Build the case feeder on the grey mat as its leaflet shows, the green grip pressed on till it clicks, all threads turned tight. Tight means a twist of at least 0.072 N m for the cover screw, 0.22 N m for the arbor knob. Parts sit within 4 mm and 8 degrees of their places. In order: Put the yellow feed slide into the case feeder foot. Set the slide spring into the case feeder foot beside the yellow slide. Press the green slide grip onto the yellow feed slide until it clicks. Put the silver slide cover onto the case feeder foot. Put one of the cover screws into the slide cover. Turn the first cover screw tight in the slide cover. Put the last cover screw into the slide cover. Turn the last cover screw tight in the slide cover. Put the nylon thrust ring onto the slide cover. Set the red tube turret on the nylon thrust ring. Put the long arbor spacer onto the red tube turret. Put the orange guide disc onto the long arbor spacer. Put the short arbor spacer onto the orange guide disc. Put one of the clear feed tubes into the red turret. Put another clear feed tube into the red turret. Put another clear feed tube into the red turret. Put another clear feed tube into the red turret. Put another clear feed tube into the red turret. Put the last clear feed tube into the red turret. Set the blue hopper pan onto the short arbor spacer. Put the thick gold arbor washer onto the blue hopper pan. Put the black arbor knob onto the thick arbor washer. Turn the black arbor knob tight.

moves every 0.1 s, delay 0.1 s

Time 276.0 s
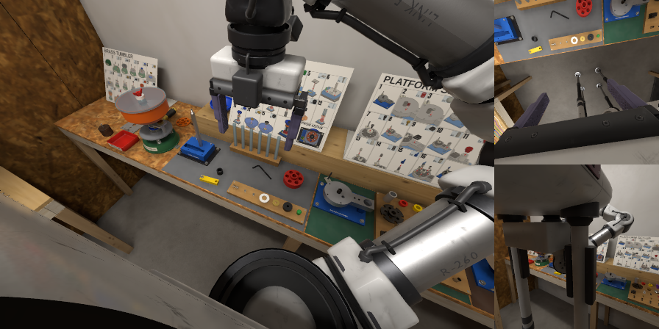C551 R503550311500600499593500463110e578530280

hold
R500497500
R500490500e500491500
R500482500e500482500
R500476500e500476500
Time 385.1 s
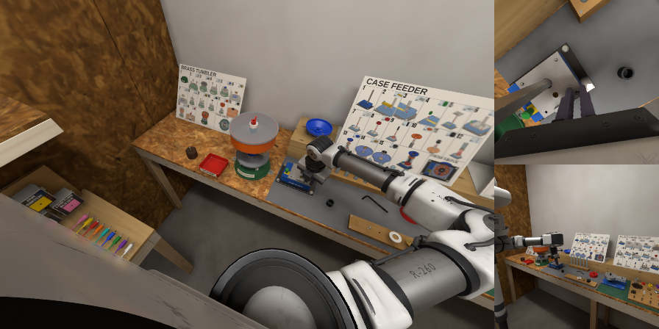C551 R564653357514598513568499427012e593570272

R500500500500494500500
R500500501500482500500
R499500501500466500500
R499500501500451500500e503498486
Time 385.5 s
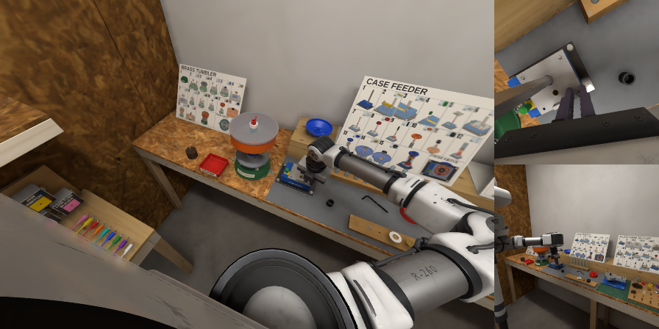C551 R564653357511598516584500446012e594570270

R498500500500448500500
R499500500500457500500e502497490
R499500500500472500496
R500500500500487500500
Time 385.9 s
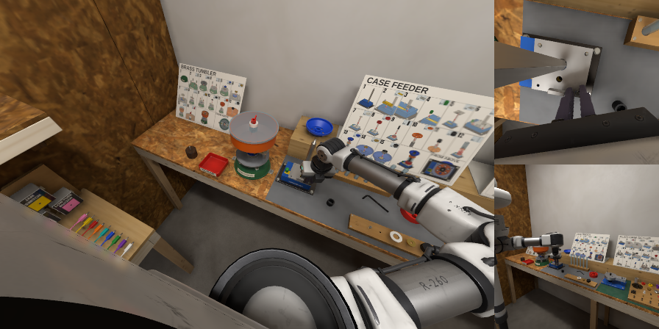C551 R564652358500598519600500500012e594569266

R500500500500496500496
hold
hold
R499500500500500500497
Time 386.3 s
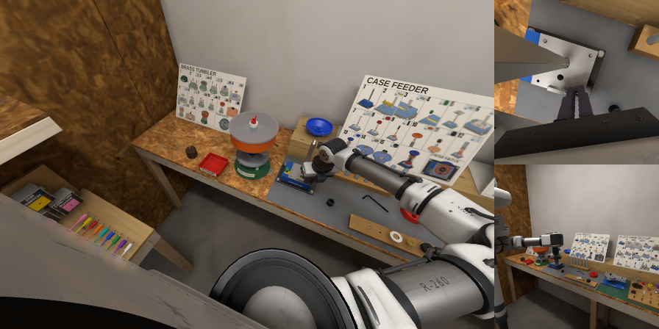C551 R564652358499598519600500506008e595568266

hold
hold
hold
hold
R500500500500507500500
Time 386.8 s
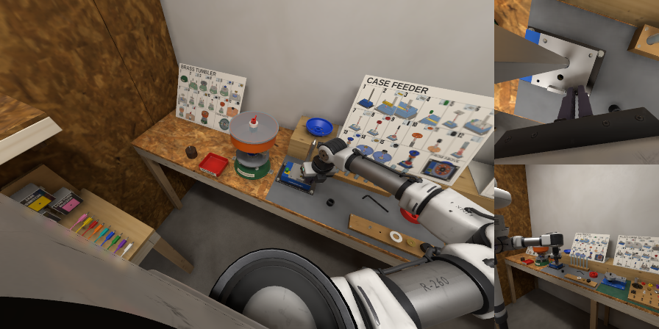C551 R564652358499598519600500506007e595568266

R500500500500519500500
R501500500500534500500
R501500500500549501500e497499513
R501500500500552501500
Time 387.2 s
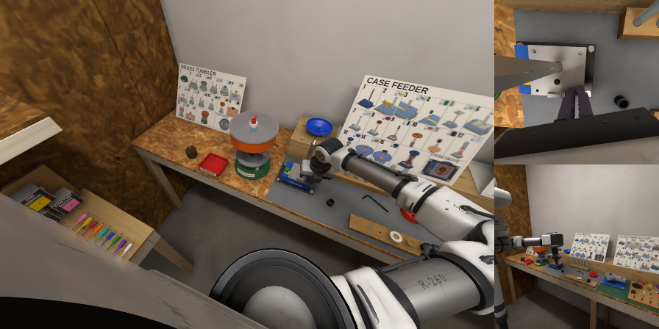C551 R564652358506598518596499473008e594569267

R501500500501544500500
R500500499501529500500e498502508
R500500500500514501500
R499500500500504501500
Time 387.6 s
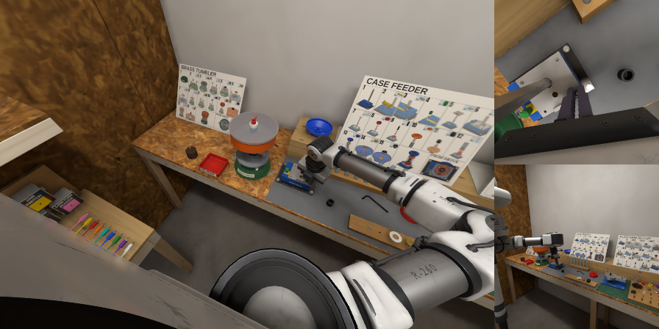C551 R565653357514598513568499427008e593569272

hold
hold
R499500500500500500505
hold
hold
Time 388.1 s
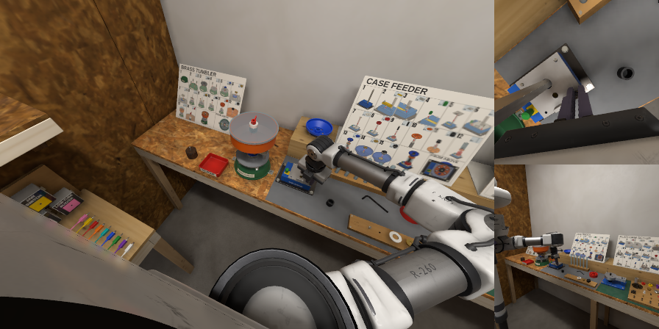C551 R565652357515598513568499426007e593569272

hold
hold
hold
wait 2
R500489497
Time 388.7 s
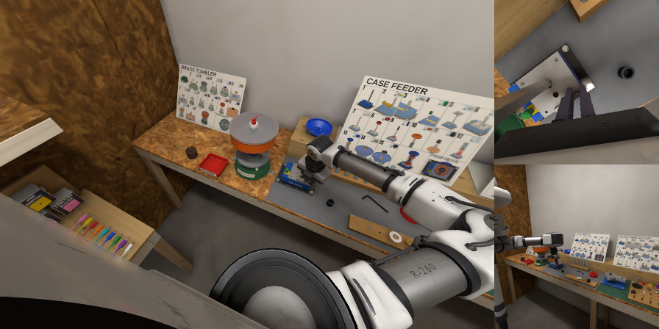C551 R564652357514598513568500426012e593569272

R502479493500498500500
R515481483500493500500
R528492472500489500503e507491458
R538500465500486500500e506493449
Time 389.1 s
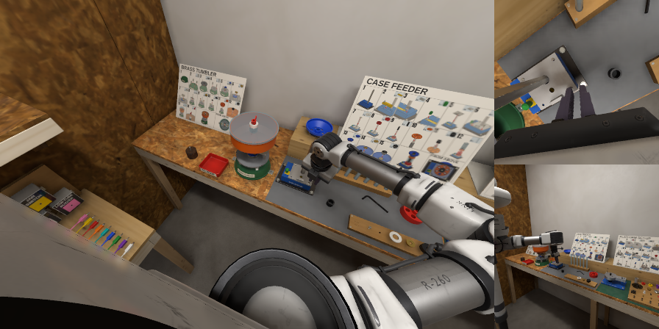C551 R568646352514598514572500431012e594566267

R541503463500484500505e503494448
R543505462500484500500e500498448
R542505462500484500500e498501448
R542505462500484500500e495501452
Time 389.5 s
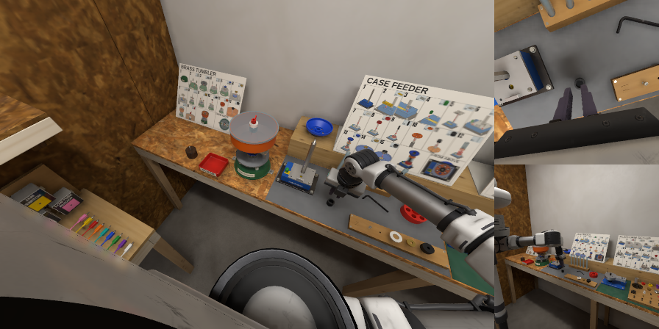C551 R587647335509598517587500451017e596564240

R542505462500484500503e493500456
R542506462500484500500
R541504464500485500500
R534504470500487500500
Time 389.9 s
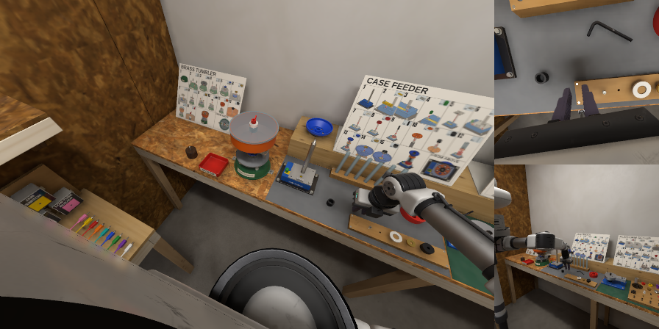C551 R604649320505598520596501472020e592565223

R525503478500490499500
R513502488e497500491
Re499497498
R500500500499500500500
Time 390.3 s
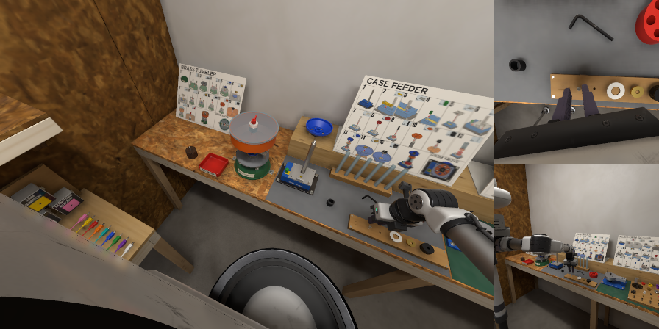C551 R611650314504598520598500480020e591567218

hold
hold
hold
hold
R501510499
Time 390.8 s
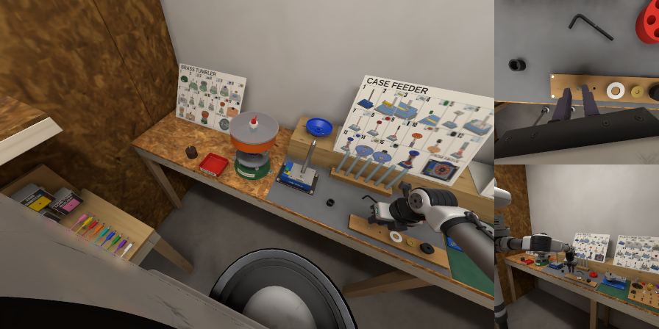C551 R611650314504598519598500480020e591566218

R502520499
R501523499
R501517500
R500509500
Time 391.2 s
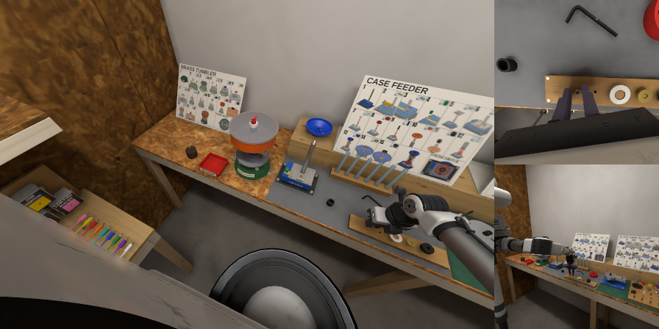C551 R611658313504598519598500480020e591571219

hold
hold
R500500500500499500494
hold
hold
